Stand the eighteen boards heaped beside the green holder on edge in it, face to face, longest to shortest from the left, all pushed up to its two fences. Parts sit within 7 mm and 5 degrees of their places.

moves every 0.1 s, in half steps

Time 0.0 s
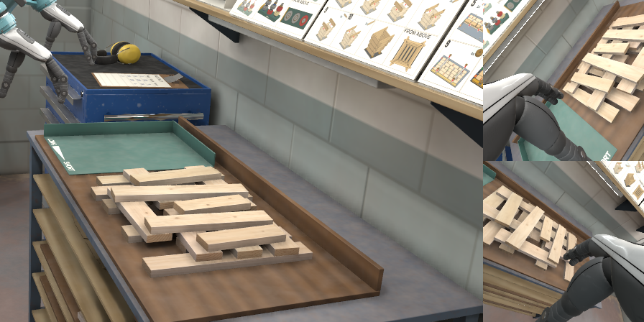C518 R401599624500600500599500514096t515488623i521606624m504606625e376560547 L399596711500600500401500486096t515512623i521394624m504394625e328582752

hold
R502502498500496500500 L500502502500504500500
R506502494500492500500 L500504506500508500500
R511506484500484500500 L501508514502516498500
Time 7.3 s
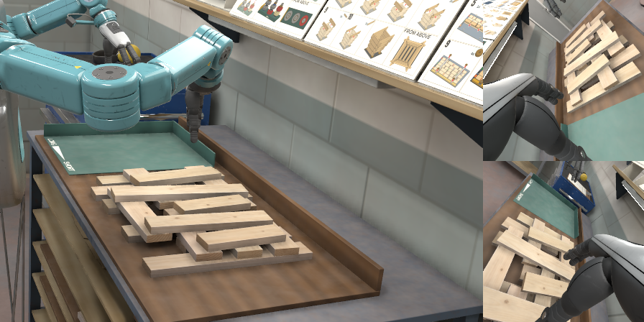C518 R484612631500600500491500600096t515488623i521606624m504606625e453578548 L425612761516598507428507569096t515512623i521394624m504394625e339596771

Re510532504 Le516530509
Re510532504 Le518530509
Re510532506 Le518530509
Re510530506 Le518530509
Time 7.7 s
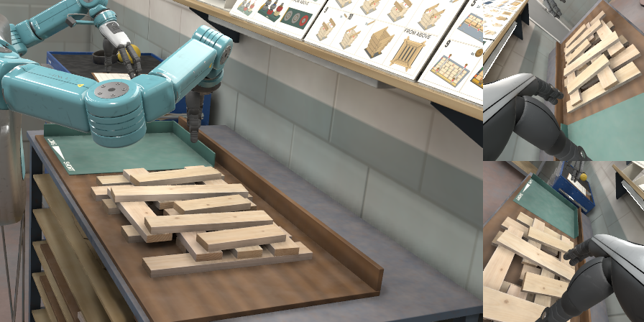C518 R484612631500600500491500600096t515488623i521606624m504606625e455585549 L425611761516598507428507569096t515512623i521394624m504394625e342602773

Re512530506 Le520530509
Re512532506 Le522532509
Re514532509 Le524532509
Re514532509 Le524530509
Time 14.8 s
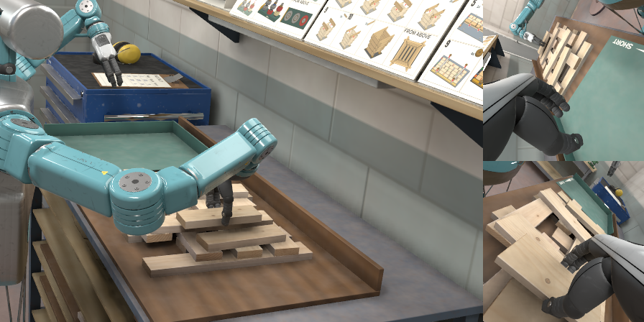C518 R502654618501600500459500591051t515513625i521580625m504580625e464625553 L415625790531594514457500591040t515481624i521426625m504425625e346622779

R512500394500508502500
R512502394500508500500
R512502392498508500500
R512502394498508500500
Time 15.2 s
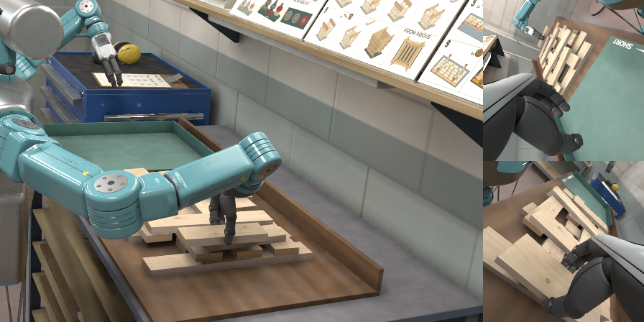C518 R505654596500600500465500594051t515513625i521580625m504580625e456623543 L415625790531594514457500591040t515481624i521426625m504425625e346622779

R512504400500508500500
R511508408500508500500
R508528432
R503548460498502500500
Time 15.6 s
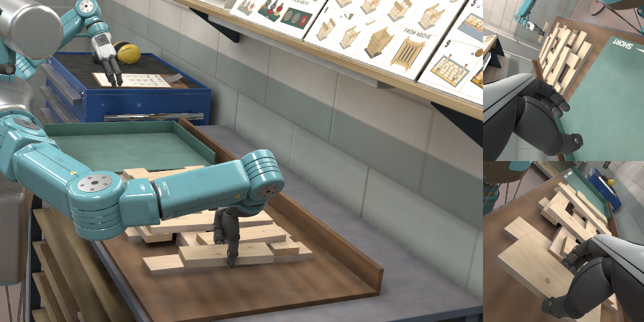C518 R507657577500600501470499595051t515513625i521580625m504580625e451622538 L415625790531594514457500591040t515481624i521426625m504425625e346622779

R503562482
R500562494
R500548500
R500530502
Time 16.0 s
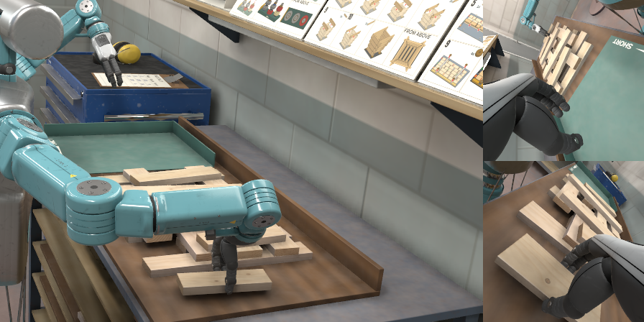C518 R507669574500600500470500595051t515513625i521580625m504580625e450624537 L415625790531594514457500590040t515481624i521426625m504425625e346622779

R500514502
hold
R500500500
hold
Rt502540488
R500500500t500521496i500486498m500492498
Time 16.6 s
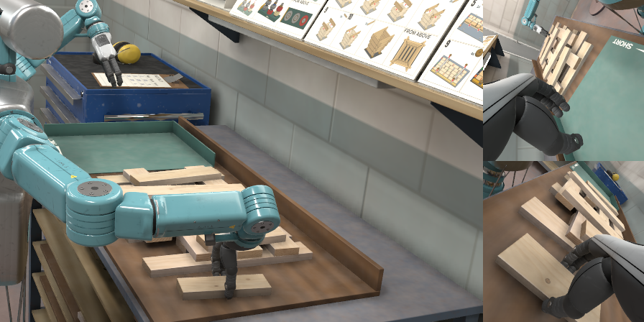C518 R507671575500600500470500595051t515513625i521580625m504580625e450625537 L415625790531594514457500591040t515481624i521426625m504425625e346622779

R500502500t501500500i500499500m500499500
Rt500499500i500501500m500501500
Rt501499500i500502500m500502500
Rt500499500i500502500m500502500
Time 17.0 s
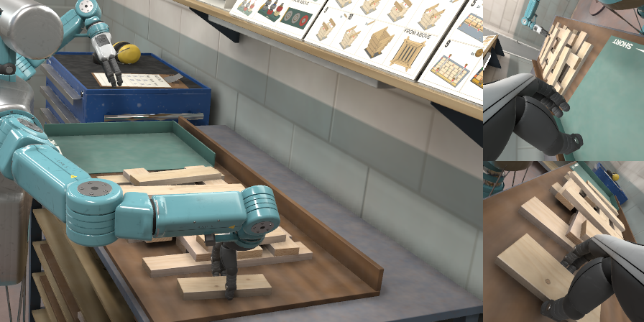C518 R507672575500600500470500595057t515510624i521582625m504582625e450625537 L415625790531594514457500590040t515481624i521426625m504425625e346622779

Rt500499500i500503500m500503500
Rt500492500i500508500m500508500
Rt500493500m500510500
Rt500496500i500504500m501510500
hold
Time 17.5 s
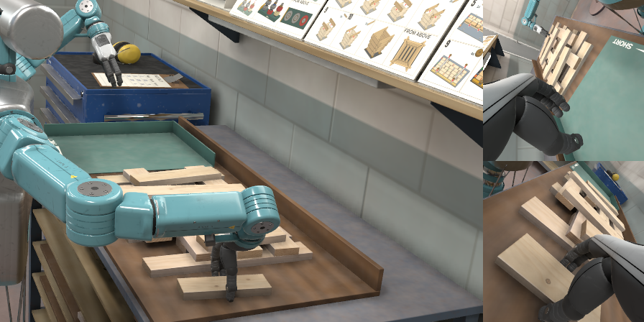C518 R507672575500600500470500595071t515504625i521589625m504591625e450625537 L415625790531594514457500590040t515481624i521426625m504425625e346622779

Rt500501500i500499500m501504499
Rt500501500
R500496500t500501500m500498500
R500486500m499495501
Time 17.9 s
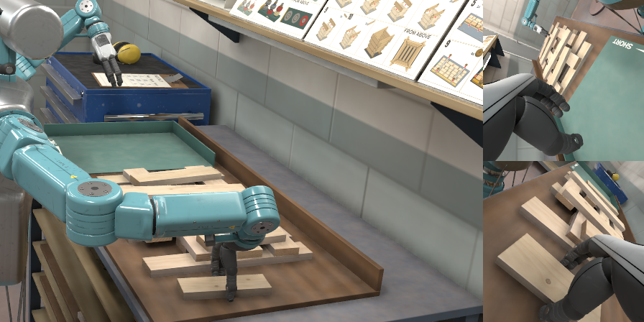C518 R507671575500600500470500595072t515505624i521589625m505595625e450625537 L415625790531594514457500590040t515481624i521426625m504425625e346622779

R502462510m499494501
R505432526500498500500e516486513
R510428552500492500500m500498500e531488527
R515450581500488500500e546496544
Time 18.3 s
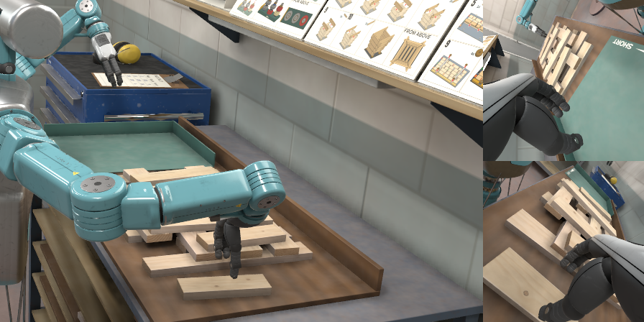C518 R508660580501600500468500595069t515505624i521589625m504589626e453622540 L415625790531594515457500590040t515481624i521426625m504425625e346622779

R520474599500488502500
R522480607500486500500
R520480605500486500500
R518478603500486500500
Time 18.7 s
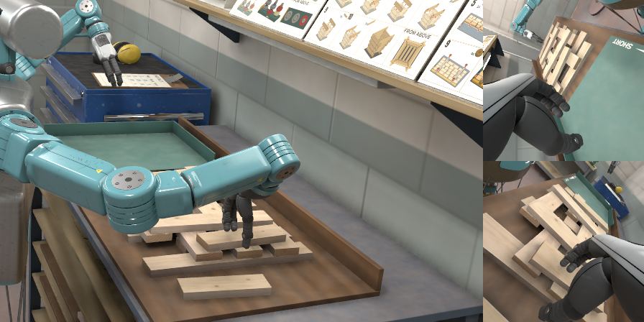C518 R513655602500600500459500591069t515505624i521589625m504589626e465623553 L415625790531594515457500590040t515481624i521426625m504425625e346622779

R515482585500488498500
R512488558500492498500
R507494532
hold
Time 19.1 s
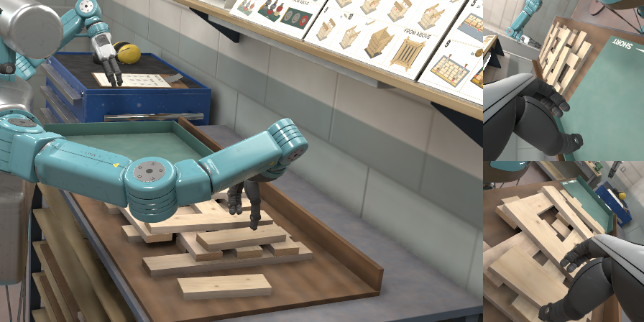C518 R515652615500600499453501588068t515505624i521589625m504589626e471623564 L415625790531594515457500590040t515481624i521426625m504425625e346622779

hold
R500500500
hold
R500506500
R500530500
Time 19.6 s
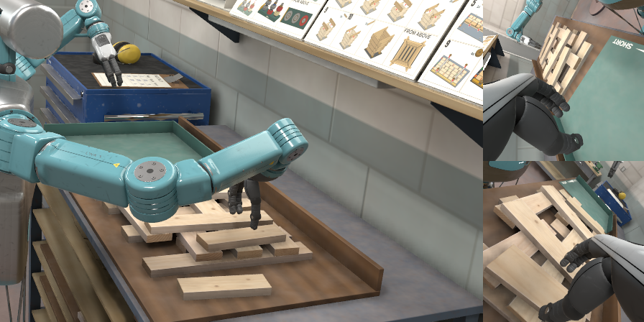C518 R515652616500600500453501588068t515505624i521589625m504589626e471623564 L415625790531594514457500590040t515481624i521426625m504425625e346622779

R500554500
R500552500
R500538500e496510494
R498518502e498502496
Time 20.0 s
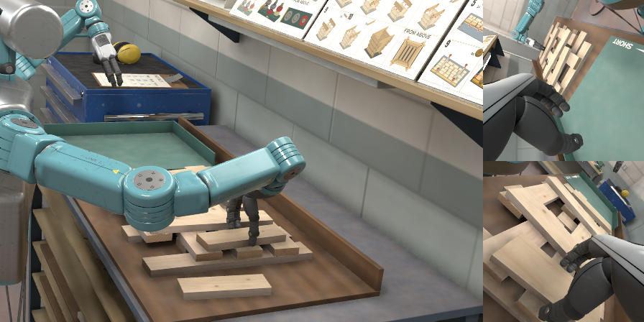C518 R515662616500600499453501588068t515505624i521589625m504589626e470627563 L415625790531594514457500590040t515481624i521426625m504425625e346622779

Re500498498
R500500500
hold
hold
R500502500t500505500i500495500m500495500
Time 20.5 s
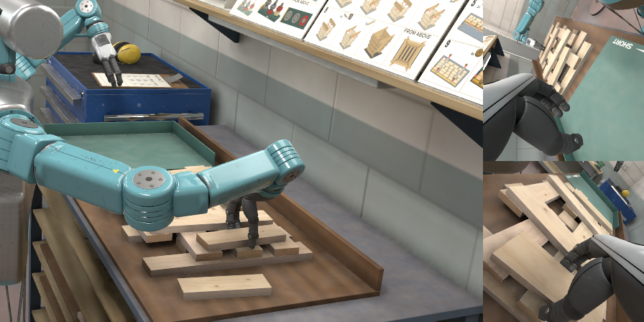C518 R515663616501600500453501588068t515505624i521589625m504589626e470626563 L415625790531594514457500590040t515481624i521426625m504425625e346622779

hold
Ri500495500m500495500
Rt500504500i500495500m500495500
Rt500504500i500495500m500495500
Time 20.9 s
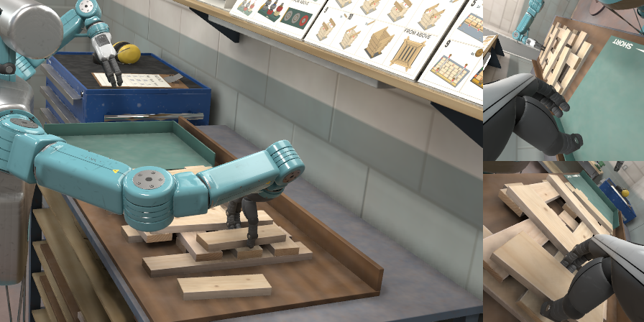C518 R515663616501600500453501588058t515510624i521583625m504583626e470627563 L415625790531594514457500590040t515481624i521426625m504425625e346622779

Rt500504500i500495500m500495500
Rt500506500m500498500
Rt501522497i500488498m500494498
Rt503536492i500479496m500489497
Rt503539489i500475494m500487496
R500498500t503540489i499473494m501484496
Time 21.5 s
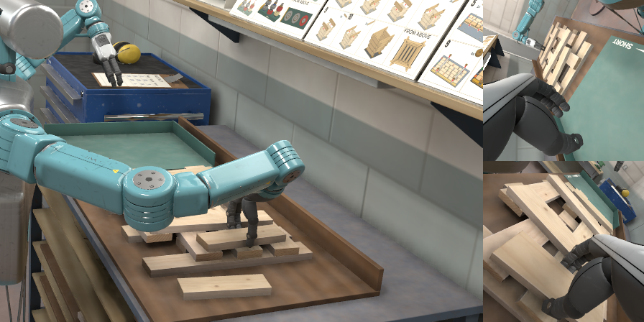C518 R515663616500600500453501588051t515513624i521580625m504580625e470627563 L415625790531594514457500590040t515481624i521426625m504425625e346622779

R500490498
R499472486
R493456470500504500500
R488464442500508502500
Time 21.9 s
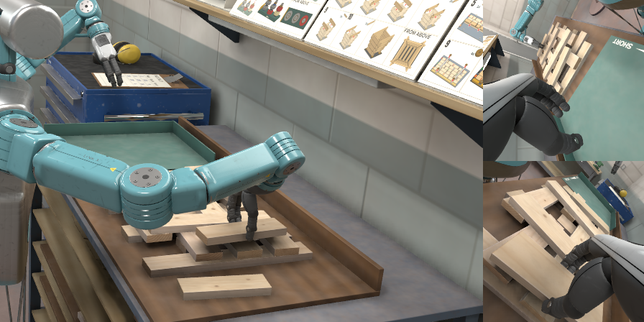C518 R514657612501600500455501589051t515513625i521579625m504580625e469625561 L415625790531594514457500590040t515481624i521426625m504425625e346622779

R483484417500510502500
R482502403500512500500
R480512397500514500500
R480514397500514500500
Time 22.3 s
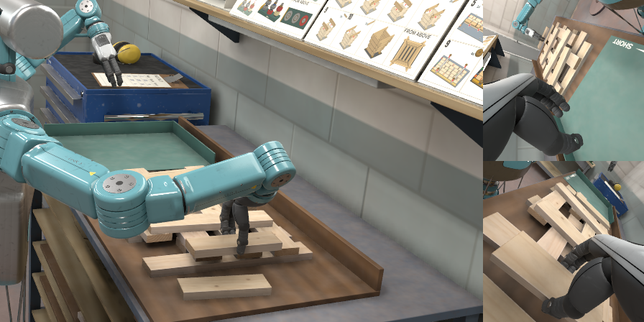C518 R510657591500600500463500593051t515513625i521579625m504580625e460624547 L415625790531594514457500591040t515481624i521426625m504425625e346622779

R482518401500514500500
R485532419500510500500
R488544442500508502500
R493540468
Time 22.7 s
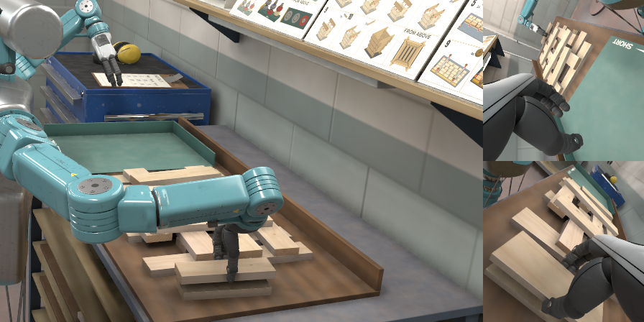C518 R507665575500600500470500596051t515513625i521579625m504580625e451623538 L415625790531594514457500591040t515481624i521426625m504425625e346622779

R498526488
R500512498
hold
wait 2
R500500502t501521497i500486498m500492499
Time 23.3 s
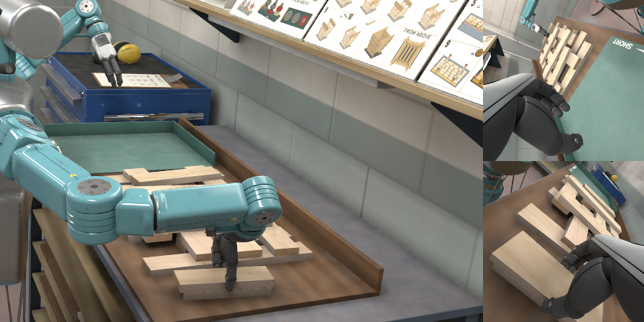C518 R507667575500600500470500596051t515513625i521579625m504580625e450624537 L415625790531594514457500590040t515481624i521426625m504425625e346622779

R500502502t501500500i500499500m500499500
R500502500t500499500i500501500m500501500
Rt500499500i500502500m500502500
Rt500499500i500502500m500502500
Rt500498500i500502500m500503500
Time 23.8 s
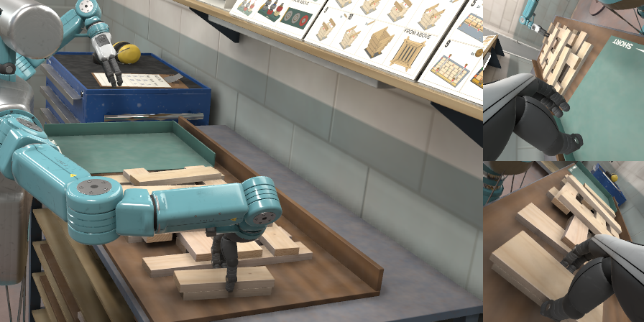C518 R507667575500600500470500596057t515510625i521582625m504582626e450624537 L415625790531594514457500590040t515481624i521426625m504425625e346622779

Rt500492500i500508500m500508500
Rt500494500i500508500
Rt500497500i500504500m500504500
hold
Rm500499500
Rt500501500
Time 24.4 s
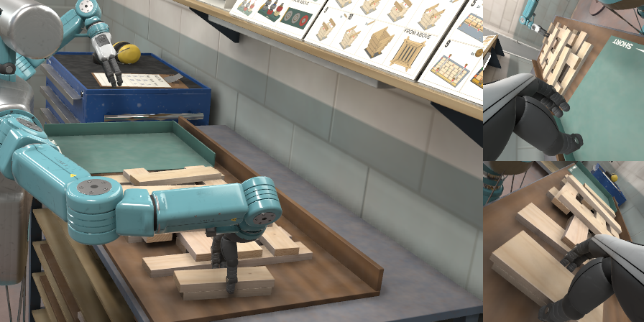C518 R507667575500600500470500596069t515504625i521589625m504589626e450624537 L415625790531594514457500590040t515481624i521426625m504425625e346622779

R500490502
R500472502
R495462516
R489462540500498500500
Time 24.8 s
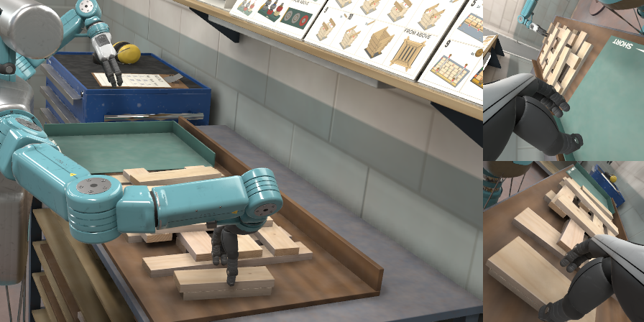C518 R507663576500600500471500596068t515505625i521588625m504588626e450623537 L415625790531594514457500590040t515481624i521426625m504425625e346622779

R482470567500496500500
R477480591500494500500e512496510
R472488607500494500500
R470492611502494500500
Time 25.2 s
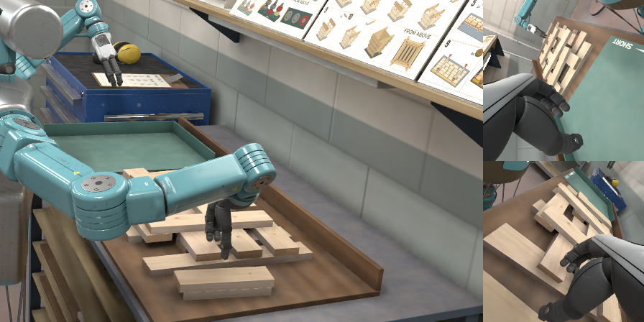C518 R502658594500600499467501594068t515505625i521588625m504588626e453623540 L415625790531594514457500590040t515481624i521426625m504425625e346622779

R470494611502494500500
R470492611502494500500
R470490611502494500500
R470492611500492500500e540504552
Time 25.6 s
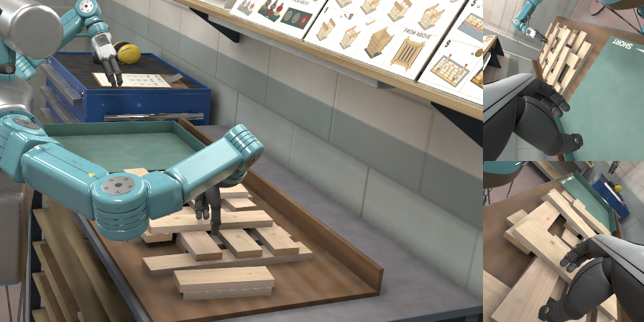C518 R496656618500600499463501593068t515505625i521588625m504588626e461625548 L415625790531594515457500590040t515481624i521426625m504425625e346622779

R470492611500492500500
R470492611502494500500
R470492611502494500500
R470492611502494500500
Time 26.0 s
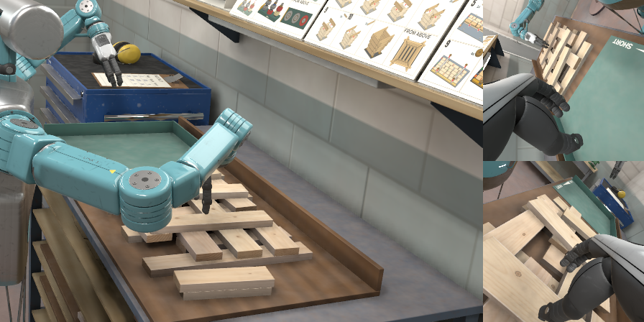C518 R489654642500600499458501591068t515505625i521588625m504588626e470626562 L415625790531594515457500590040t515481624i521426625m504425625e346622779

R470492611502494500500
R470492611500494500500e527494587
R470490611500494498500e523488593
R470490611502494498500e516488597
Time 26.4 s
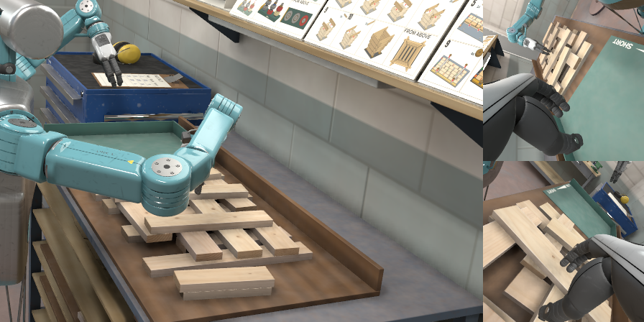C518 R483652665500600499454501589068t515505625i521588625m504588626e476625582 L415625790531594515457500590040t515481624i521426625m504425625e346622779

R470492609502492500500e510490598
R470492609502494500500
R470492609500494500500
R470492607500494498500
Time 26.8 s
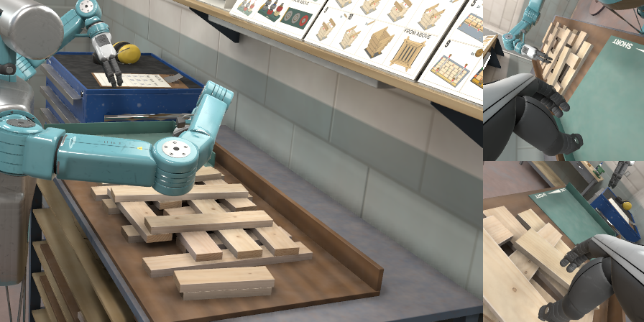C518 R477651689500600499449501586068t515505625i521588625m504588626e477623604 L415625790531594515457500590040t515481624i521426625m504425625e346622779

R475500589502494498500
R484508561
R493510534
hold
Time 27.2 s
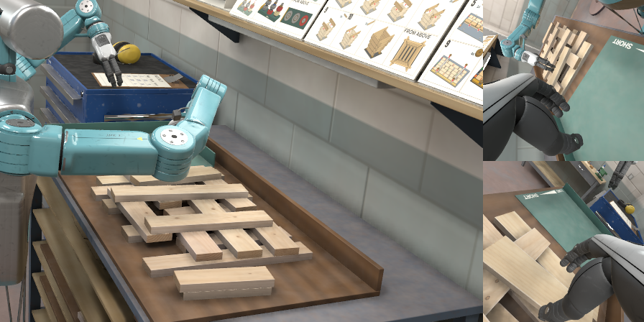C518 R473652703500600500447501585068t515505625i521588625m504588626e474622618 L415625790531594515457500590040t515481624i521426625m504425625e346622779

hold
R500500500500500500500
R500500500
hold
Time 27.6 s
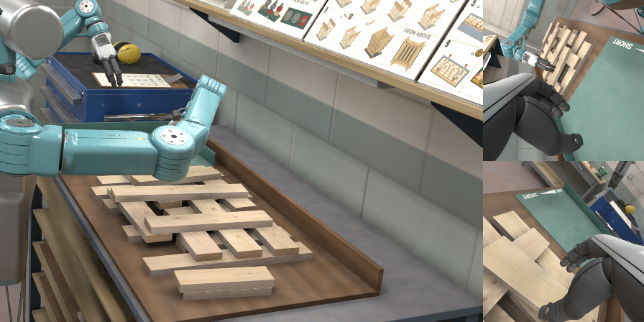C518 R472652704500600500447501585068t515505625i521588625m504588626e474622618 L415625790531594514457500590040t515481624i521426625m504425625e346622779

R500504498
R500528500
R500554500e500524492
R500554500e500522492
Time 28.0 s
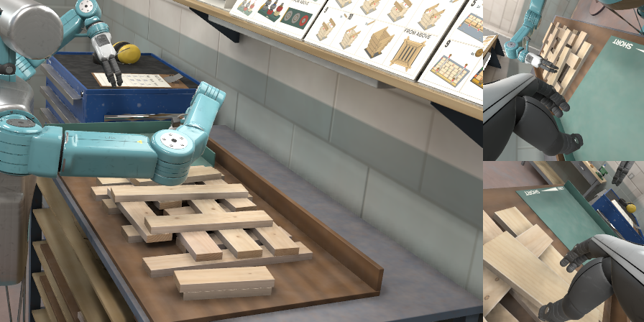C518 R472658704500600500447501585068t515505625i521588625m504588626e474625617 L415625790531594514457500590040t515481624i521426625m504425625e346622779

R500536500
R500518500
hold
hold
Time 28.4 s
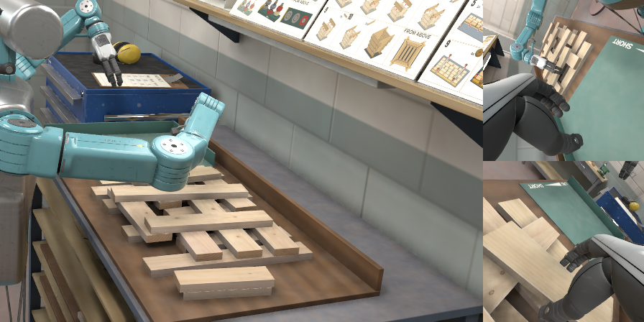C518 R472662704500600500447501585068t515505625i521588625m504588626e474627617 L415625790531594514457500590040t515481624i521426625m504425625e346622779

R500500500
hold
Rt500504500i500495500m500495500
R500502500
Ri500495500m500495500
Rt500503500i500495500m500495500
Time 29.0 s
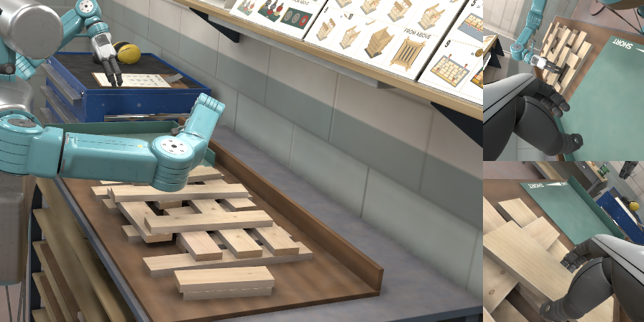C518 R473663704500600500447500585060t515508625i521583625m504583626e474627617 L415625790531594514457500590040t515481624i521426625m504425625e346622779

Rt500503500i500495500m500495500
Rt500503500i500495500m500495500
Rt500499500i501500500m500499500
Rt500514499i500492499m500496499
Rt502530495i499483497m500491498
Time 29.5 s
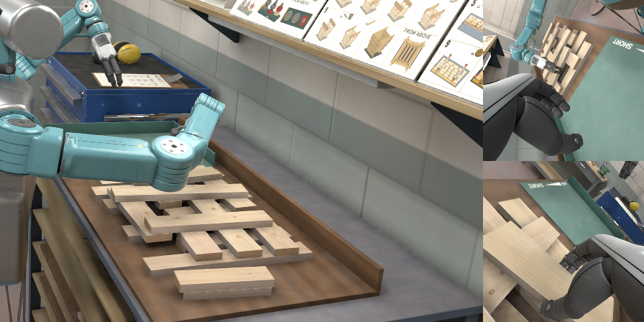C518 R473663704500600500447501585054t515511625i521579625m504580626e474627617 L415625790531594514457500590040t515481624i521426625m504425625e346622779

Rt503540490i499475494m500487496
hold
R500496500t503540489i499472493m500484496
R502480492
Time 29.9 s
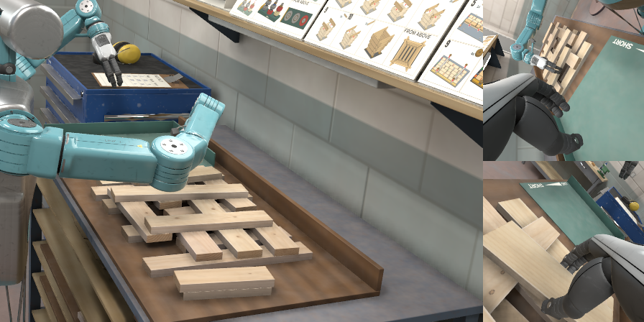C518 R473662703500600500447501585051t516513625i520579625m504579625e474627617 L415625790531594514457500590040t515481624i521426625m504425625e346622779

R507454476
R514450450500504500500
R521464423500506500500
R528482401500506500500
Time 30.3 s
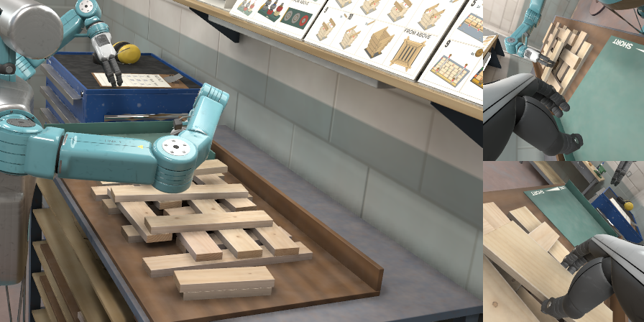C518 R476654691501600500450500586051t516512625i520579625m503579625e476624608 L415625790531594514457500591040t515481624i521426625m504425625e346622779

R530494391500506502500e508504396
R528500389500506502500e500504394
R528502389500506500500e494504398
R530502389498506500500e488504401
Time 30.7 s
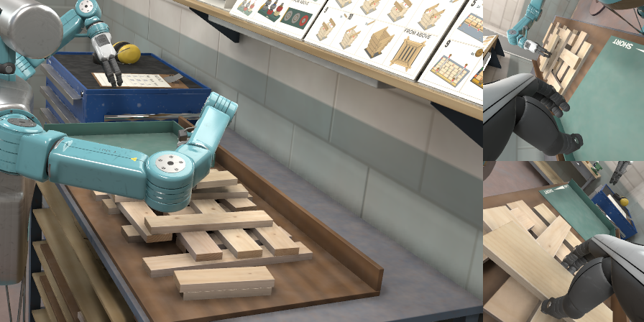C518 R482654667501600501454500589051t516512625i520579625m503579625e476626585 L415625790531594514457500591040t515481624i521426625m504425625e346622779

R532502389498506502500e481502407
R530502389500506502500e473502409
R530500389500506500500e469498415
R530502389498506500500e465494419
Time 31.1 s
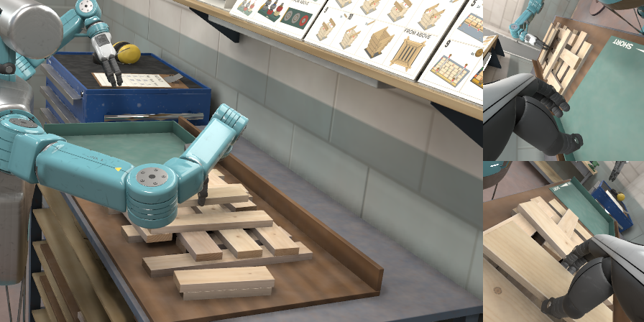C518 R489654643501600501458500591051t516512625i520579625m503579625e471626565 L415625790531594514457500591040t515481624i521426625m504425625e346622779

R530502389498506500500t501540488
R530502389498506502500
R530500389498506502500
R530500389500506500500
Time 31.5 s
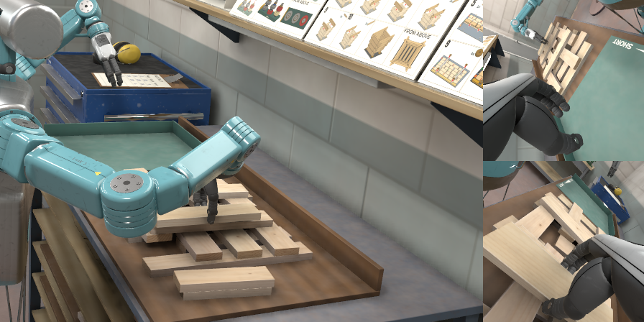C518 R495654620500600500462500593051t514512624i520579625m503579625e462625550 L415625790531594514457500591040t515481624i521426625m504425625e346622779

R530500391500506500500
R530500389498506500500
R530500389498506500500
R530502391498506500500
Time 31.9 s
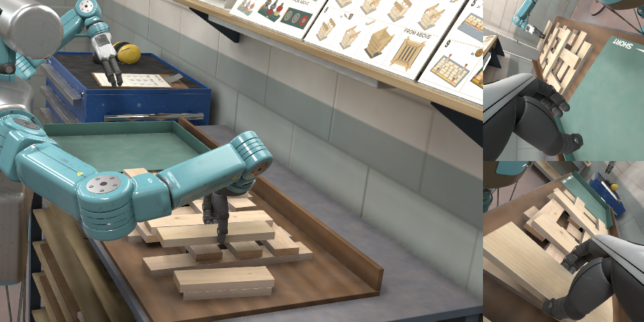C518 R501654596500600500466500594051t514512624i520578625m503579625e455623541 L415625790531594514457500591040t515481624i521426625m504425625e346622779

R530502391498508500500
R528510401
R521530421500504500500
R514540446498504500500
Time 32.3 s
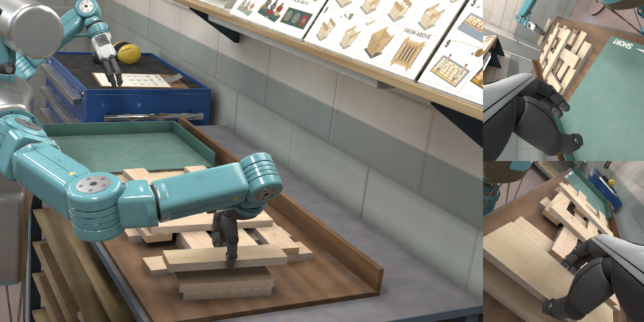C518 R506659577500600501470499595051t514512624i520578625m503579625e451622538 L415625790531594514457500591040t515481624i521426625m504425625e346622779

R507536474498502500500
R502522494
R500510500
hold
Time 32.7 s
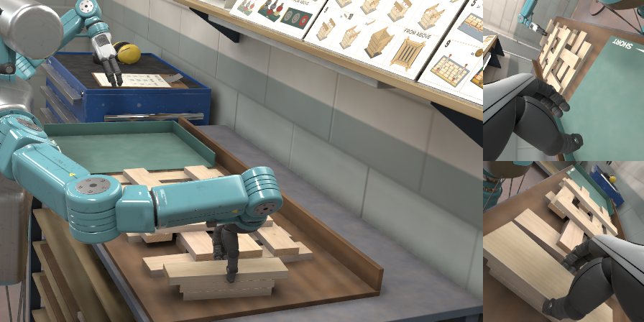C518 R507663575500600500471500596051t514512624i520578625m503579625e450623537 L415625790531594514457500590040t515481624i521426625m504425625e346622779

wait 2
Rt502521497i500486498m501492499
R500500500t501500500i500499500m500499500
Rt500499500i500501500m500501500
Rt500499500i500502500m500502500
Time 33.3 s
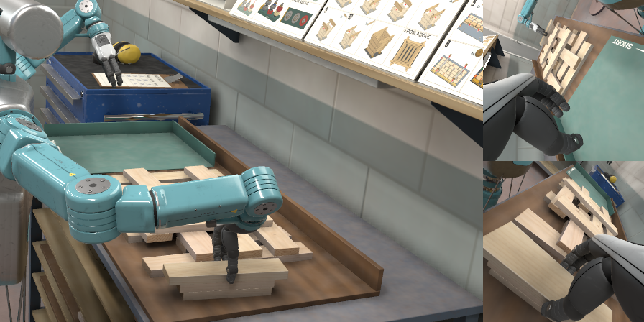C518 R507663575500600500471500596056t514509624i520580625m503581626e450623537 L415625790531594514457500591040t515481624i521426625m504425625e346622779

Rt500499500i500502500m500502500
Rt500499500i500503500m500503500
Rt500493500i500508500m500508500
Rt500494500
Rt501497500i501504500m501504500
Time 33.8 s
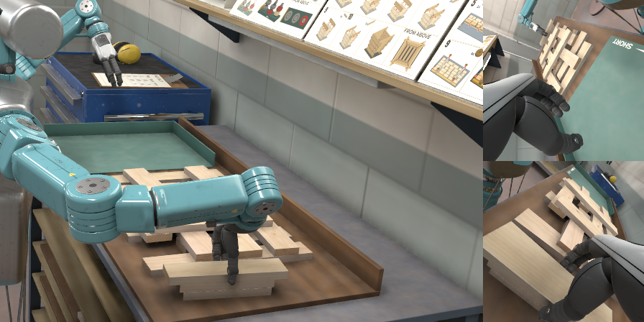C518 R507663575500600500471500596069t514503624i520588625m503588626e450623537 L415625790531594514457500590040t515481624i521426625m504425625e346622779

Ri501501500
Rt501502500
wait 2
R500496500
R500478506
R497452518e506486504
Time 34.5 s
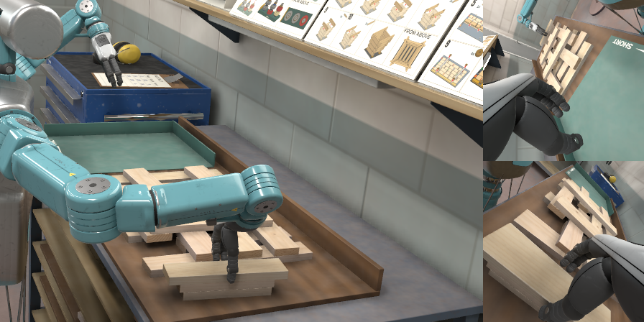C518 R507661575500600500471500596068t515505624i521588625m504588626e451623537 L415625790531594514457500590040t515481624i521426625m504425625e346622779

R493450540
R488468566500498500500
R483486585500496500500
R482492597500496500500
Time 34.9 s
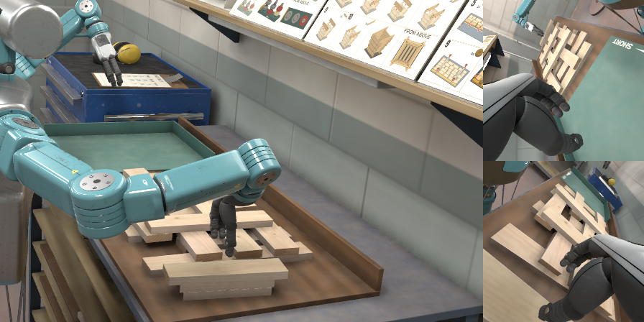C518 R505653588500600500469500595068t515505624i521588625m504588626e453622539 L415625790531594514457500590040t515481624i521426625m504425625e346622779

R480492601500496500500
R480490601
R480490601502496500500e531504535
R480492603e535500541
